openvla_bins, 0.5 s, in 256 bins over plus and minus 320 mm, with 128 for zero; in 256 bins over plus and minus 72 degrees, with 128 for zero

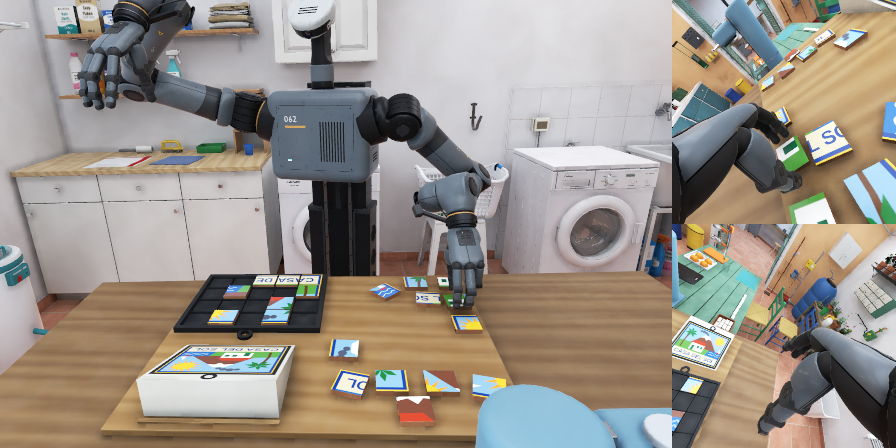R -378 -230 807, 3 94 34, -30 33 -90, 96, tips 17 -13 122, 29 106 123, 6 107 125, -18 107 121. L 256 145 932, 3 94 34, 0 -34 94, 57, tips 16 -10 124, 27 -83 125, 6 -83 125, -13 -40 66. Base. Camera 497, -3 -94 -34

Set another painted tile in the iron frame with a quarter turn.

128 128 128 128 128 128 255 128 128 128 128 128 128 128 128 128 128 128 128 128 132 129 127 127 129 116 128 126 128 128 130 128 128 131 128 128 128 128 128 128 128
